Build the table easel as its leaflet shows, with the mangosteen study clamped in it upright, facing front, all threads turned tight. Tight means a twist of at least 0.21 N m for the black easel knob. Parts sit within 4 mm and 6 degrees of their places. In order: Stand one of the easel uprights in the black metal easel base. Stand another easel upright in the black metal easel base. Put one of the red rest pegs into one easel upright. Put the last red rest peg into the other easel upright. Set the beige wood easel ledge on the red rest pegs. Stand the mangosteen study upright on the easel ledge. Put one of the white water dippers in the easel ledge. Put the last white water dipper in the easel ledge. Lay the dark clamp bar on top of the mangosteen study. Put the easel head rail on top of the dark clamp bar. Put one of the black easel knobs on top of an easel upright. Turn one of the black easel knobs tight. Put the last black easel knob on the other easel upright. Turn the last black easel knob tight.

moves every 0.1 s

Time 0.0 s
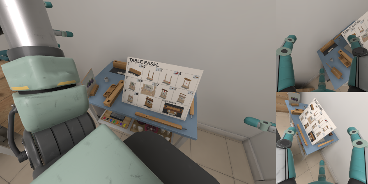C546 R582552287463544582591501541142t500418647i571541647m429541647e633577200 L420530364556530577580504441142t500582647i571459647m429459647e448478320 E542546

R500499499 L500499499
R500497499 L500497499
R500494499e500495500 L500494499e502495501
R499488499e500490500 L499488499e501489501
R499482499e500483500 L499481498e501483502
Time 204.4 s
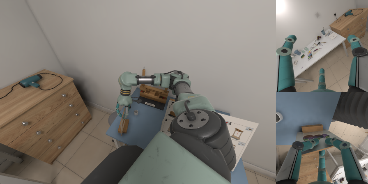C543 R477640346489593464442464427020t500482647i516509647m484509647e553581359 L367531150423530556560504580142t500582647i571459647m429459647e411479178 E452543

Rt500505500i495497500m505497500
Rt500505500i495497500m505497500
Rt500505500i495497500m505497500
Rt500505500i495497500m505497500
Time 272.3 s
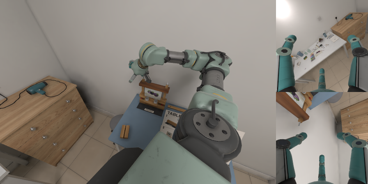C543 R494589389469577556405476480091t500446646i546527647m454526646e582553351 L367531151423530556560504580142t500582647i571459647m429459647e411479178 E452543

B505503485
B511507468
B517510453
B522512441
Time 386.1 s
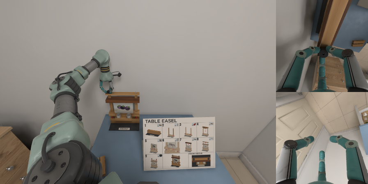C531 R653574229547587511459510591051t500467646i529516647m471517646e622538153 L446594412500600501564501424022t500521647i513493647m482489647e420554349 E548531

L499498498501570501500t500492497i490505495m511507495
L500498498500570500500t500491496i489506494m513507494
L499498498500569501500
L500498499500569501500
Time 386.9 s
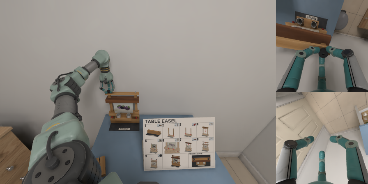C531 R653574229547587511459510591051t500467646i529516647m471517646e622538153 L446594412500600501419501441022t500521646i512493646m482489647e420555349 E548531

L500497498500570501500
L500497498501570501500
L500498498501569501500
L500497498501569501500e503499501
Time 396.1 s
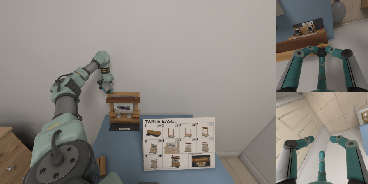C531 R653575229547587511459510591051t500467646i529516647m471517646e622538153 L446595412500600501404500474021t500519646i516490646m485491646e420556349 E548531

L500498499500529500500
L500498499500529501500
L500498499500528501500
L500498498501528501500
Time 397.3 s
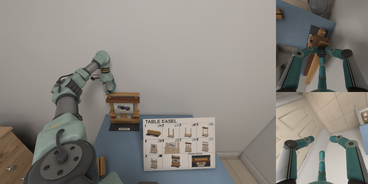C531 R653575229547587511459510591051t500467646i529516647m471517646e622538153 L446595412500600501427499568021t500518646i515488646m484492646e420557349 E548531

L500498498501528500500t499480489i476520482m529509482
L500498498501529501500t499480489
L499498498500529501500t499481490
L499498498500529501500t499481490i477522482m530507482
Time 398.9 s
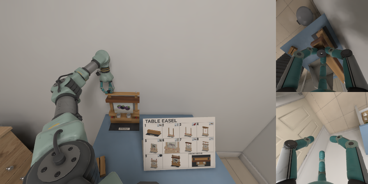C531 R653574229547587511459510591051t500467646i529516647m471517646e621538153 L446594412500600501507499600020t500517645i513486646m483495646e420556349 E548531

Lt497482491i483530482m533498483
Lt497482490i483530481
Lt497481490i482530481
Lt497481490i482530481
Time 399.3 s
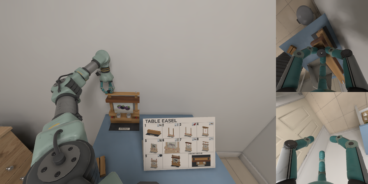C531 R653574229547587511459510591051t500467646i529516647m471517646e621538153 L446594412500600501503499600020t500518646i514487646m484495646e420556349 E548531

Lt498484492i480524483m528503485
Lt499493497i491509495m511502496
Lt500501500i501500500m500499500
Lt500502500i502500500m499498500
Lt500503500i504500500m499497500
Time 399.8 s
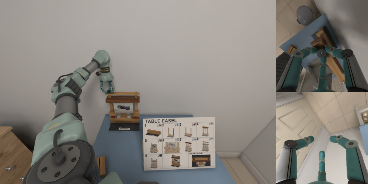C531 R653574229547587512459510591051t500467646i529516647m471517646e621538153 L446594412500600501503499600024t500520646i515485647m482495646e420556349 E548531

Lt500503500i504500500m498497500
hold
Lt500501500
Li502499500
L500496499
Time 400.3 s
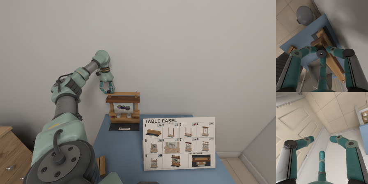C531 R653574229547587511459510591051t500467646i529516647m471517646e622538153 L446594412500600501504499600029t500522646i518485646m480492646e420556349 E548531

L500493498
L500486498
L499479498i499500500
L499477498
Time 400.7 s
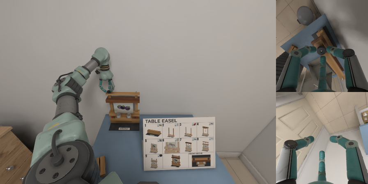C531 R653574229547587511459510591051t500467646i529516647m471517646e622538153 L446590412500600501504499600030t500522646i519484646m480492646e421555350 E548531

L500478498t500501500i501501500m499498500
L500485498i502502500m499497500
Lt500502500i502503500m499497500
Lm499497500
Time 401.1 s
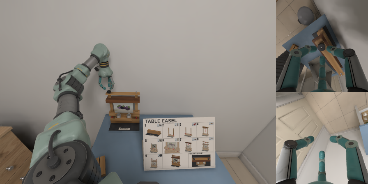C531 R653574229547587511459510591051t500467646i529516647m471517646e621538153 L446585412500600501504499600032t500524646i521487646m479489646e422554350 E548531

hold
hold
L501495493502499499500t500504500i503499500m497498500
L503491486503497498500t500505500i504498500m496498500
L507486474506493496500
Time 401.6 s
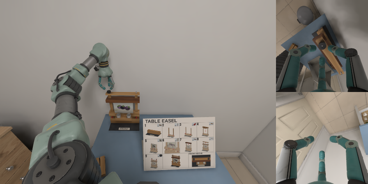C531 R653574229547587511459510591051t500467646i529516647m471517646e621538153 L446584410501600504502496600039t500528646i523486646m476487646e420554349 E548531

L512484465508490494500
L520488457508486492500
L528496454507484490500
L536509456504483490500
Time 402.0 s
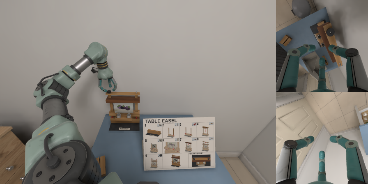C531 R653574229547587512459510591051t500467646i529516647m471517646e622538154 L454581397509599514485487598042t500529646i525485647m475486646e409555342 E548531

L541520460501483490500
L544529465498484490500
L546535470496485490500
L547539475494486491500
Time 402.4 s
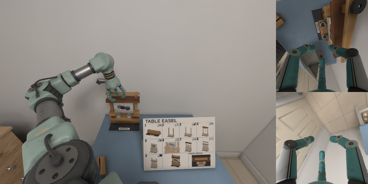C531 R653574229547587511459510591051t500467646i529516647m471517646e622538154 L469591385516597515465491593042t500529646i525485647m475486646e405555338 E548531

L548541479493486492500
L548541483493487494500
L547541487492488496500
L547541491492489497500
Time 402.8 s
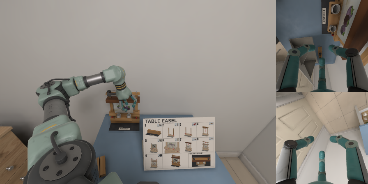C531 R653574229547587512459510591051t500467646i529516647m471517646e622538154 L486606380521597509451502587042t500529646i525485647m475486646e410557342 E548531

L548541493491489498500
L550540496491489499500e543511528
L551540499490489501500e550512528
L552538502490489503500e558513528
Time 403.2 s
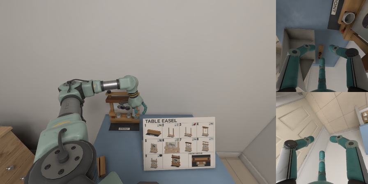C531 R653574229547587512459510591051t500467646i529516647m471517646e621538153 L503620379520598501440512579042t500529646i525485647m475486646e423561351 E548531

L553537504490490504500e564516526
L554536506491490506500e569515523
L554534508491490507500e574516519
L555533510492490508500
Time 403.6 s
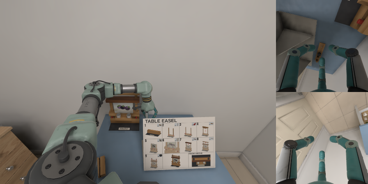C531 R653574229547587511459510591051t500467646i529516647m471517646e621537153 L521633382513599491430516570042t500529646i525485647m475486646e445565359 E548531

L555531511493491509500
L556530510495491509500
L556530508497491509500
L556529503501490508500
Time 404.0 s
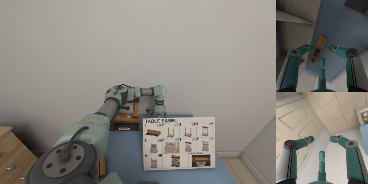C531 R653574229547587511459510591051t500467646i529516647m471517646e621538153 L540644385504599485421512561042t500529646i525485647m475486646e473571361 E548531

L553529498504491507500
L546527492509491505500
L538524488511492502500
L526517488511495500500
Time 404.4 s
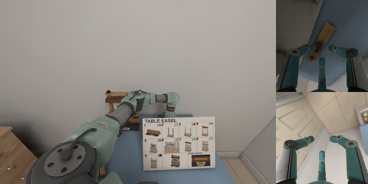C531 R652574229547588512459510591051t500467646i529516647m471517646e620538153 L556654383499600494415503553042t500529646i525485647m475486646e494577356 E548531

L516511490509497499500
L506505494
L502502497503499499500
L500499499
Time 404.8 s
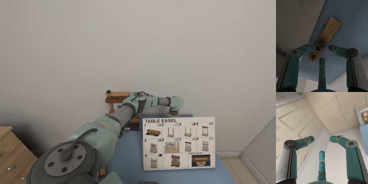C531 R652574229547587512459510591051t500467646i529516647m471517646e621538153 L559656382500600500414500551042t500529646i525485647m475486646e496578355 E548531

hold
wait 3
L497499500
hold
L497499500
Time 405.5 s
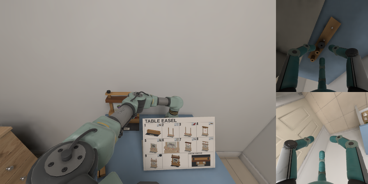C531 R652574229547588512459510591051t500467646i529516647m471517646e621538153 L559656382500600500414500551042t500529646i525485647m475486646e495578355 E548531

L498499500
hold
hold
L499505500500499500500
L499512500500497500500
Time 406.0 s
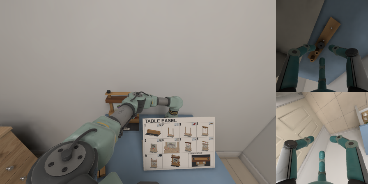C531 R652574229547588512459510591051t500467646i529516647m471517646e621538153 L559656382500600500414500551042t500529646i525485647m475486646e496578355 E548531

L499519500500496500500
L499522501500496500500
L499521501
L499518500
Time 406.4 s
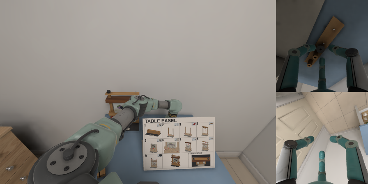C531 R652574229547588512459510591051t500467646i529516647m471517646e621538153 L559664383500600500412500547042t500529646i525485647m475486646e498583353 E548531

L499512499
L498509499
hold
hold
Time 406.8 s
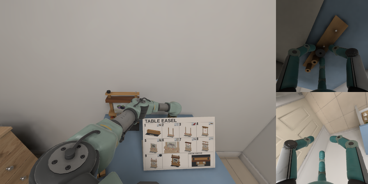C531 R652574229547588512459510591051t500467646i529516647m471517646e621538153 L559668382500600500412500547042t500529646i525485647m475486646e499585352 E548531

hold
Lt500497500i497502500m503501500
Li496503500m504502500
Lt500496500
Lt500497500i496502500m504502500
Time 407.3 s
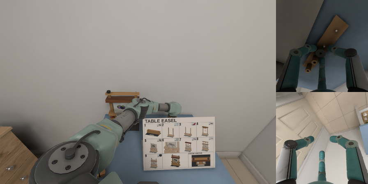C531 R652574229547588512459510591051t500467646i529516647m471517646e621538153 L559668382500600500412500547036t500526646i522488647m478487646e499585352 E548531

Lt500497501i500499500m504502500
Lt500497501i501499500m504502500
Lt500496500m504502500
Lt500495500m504502500
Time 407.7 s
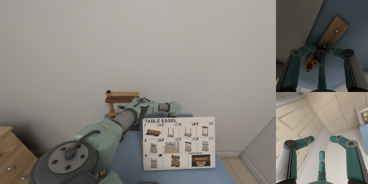C531 R652574229547588512459510591051t500467646i529516647m471517646e621538153 L559668382500600500412500547030t500522647i522487647m482490646e499585352 E548531

Lt500495500m504502500
Lt500495500m504502500
Lt500497500m501501500
Lt500497498i495503498m504503498
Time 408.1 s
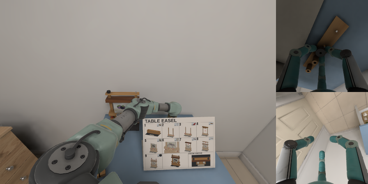C531 R653574229547588512459510591051t500467646i529516647m471517646e621538153 L559668383500600500412500547026t500518647i522487647m485491647e499585352 E548531

Lt500494497i491506497m508505496
Lt500492496i488507495m511507494
hold
Lt500493497i492504497m508505496
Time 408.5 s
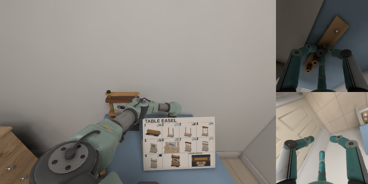C531 R652574229547588512459510591051t500467646i529516647m471517646e621538153 L559668382500600500412500547023t500518646i520488646m486491646e499585352 E548531

Lt500495498i494503498m506504497
L499496499
L499493500
L499487500
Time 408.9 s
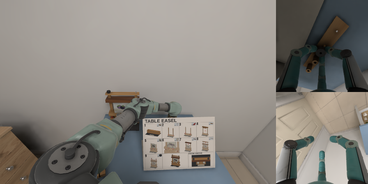C531 R652574229547588512459510591051t500467646i529516647m471517646e621538153 L559667382500600500412500547023t500518646i521488646m485491646e499585352 E548531

L499481500
L498479499e500486505
L498481499e498487503
L498487499
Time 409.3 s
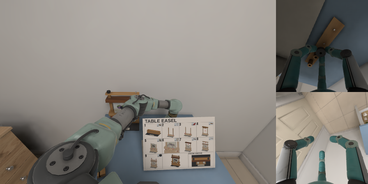C531 R652574229547587512459510591051t500467646i529516647m471517646e621538153 L559662383500600500412500547023t500518646i521488646m485491646e497580354 E548531

hold
hold
hold
L497492501500498500500
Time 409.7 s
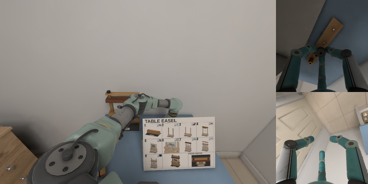C531 R652574229547588512459510591051t500467646i529516647m471517646e621538153 L559660382500600500412500547023t500518646i521488646m485491646e497580354 E548531

L495484504500497500500m506505496
L491470508500494501500
L486459512500492501500
L483450515500489501500
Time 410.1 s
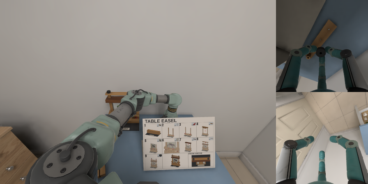C531 R652574229547588512459510591051t500467646i529516647m471517646e621538153 L556650385499600500408499540023t500518646i521488646m485492646e494575356 E548531

L479445518500488501500
L477443519499487502500
L475443520499486502500
L474444520499485501500
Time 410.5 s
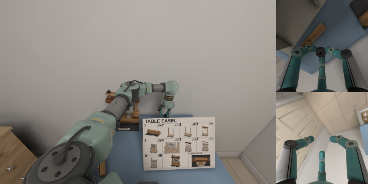C531 R653574229547587512459510591051t500467646i529516647m471517646e621538153 L548632392497600499403498525023t500518646i520488646m485492646e488565360 E548531

L472445519500485501500t500493497i492505497m507506497
L470446518500485501500i492505496e485468503
L469446517500485501500m508506496
L467447517500484501500
